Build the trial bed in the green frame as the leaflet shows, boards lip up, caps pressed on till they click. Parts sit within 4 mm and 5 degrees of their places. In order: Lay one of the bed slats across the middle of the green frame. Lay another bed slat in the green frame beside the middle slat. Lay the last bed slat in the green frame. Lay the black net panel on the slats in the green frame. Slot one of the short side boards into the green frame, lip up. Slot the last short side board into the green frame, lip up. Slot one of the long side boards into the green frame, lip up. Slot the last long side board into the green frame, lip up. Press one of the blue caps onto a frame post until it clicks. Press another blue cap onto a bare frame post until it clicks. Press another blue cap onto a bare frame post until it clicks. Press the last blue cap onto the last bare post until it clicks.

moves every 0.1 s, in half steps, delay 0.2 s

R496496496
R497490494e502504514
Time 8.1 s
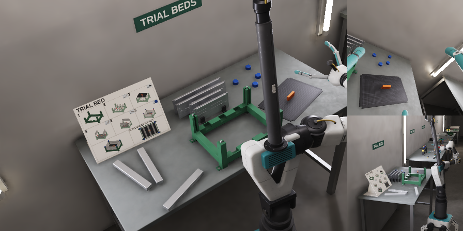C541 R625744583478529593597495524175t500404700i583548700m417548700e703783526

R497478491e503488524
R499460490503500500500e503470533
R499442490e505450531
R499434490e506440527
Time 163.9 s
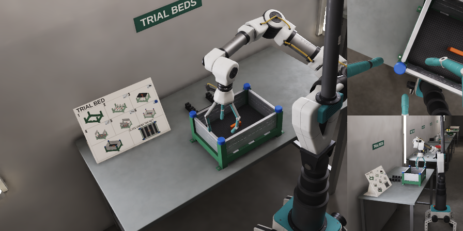C541 R517778548482598498590518539104t500440699i550529699m450529700e585704620

R532462549497500538500
R522474529i501500500
R511486515
hold
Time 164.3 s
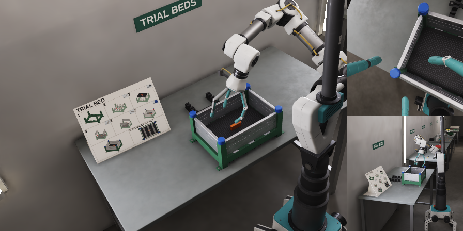C541 R522771556461592496584537538108t500440699i552530699m448530700e600700631

hold
hold
hold
hold
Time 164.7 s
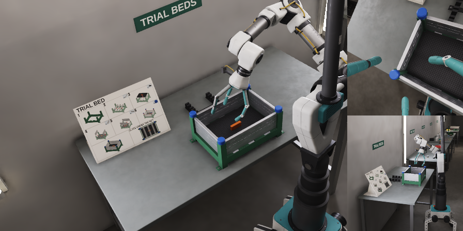C541 R522770557460591496584539538108t500440699i552530699m448530700e602700632

hold
R499500496
hold
hold
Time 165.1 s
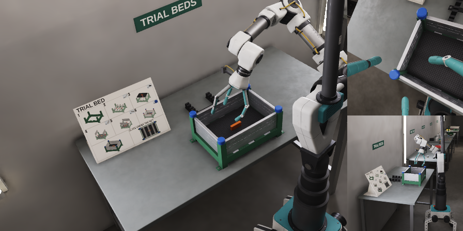C541 R522770557460591496584539538108t500440699i552530699m448530700e602700632

hold
hold
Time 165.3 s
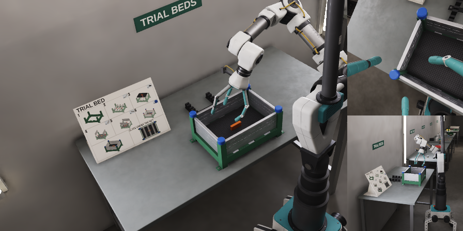C541 R522771557460591496584539538108t500440699i552530699m448530700e602700632

hold
hold
hold
hold
hold
hold
hold
hold
hold
hold
R499498496
done
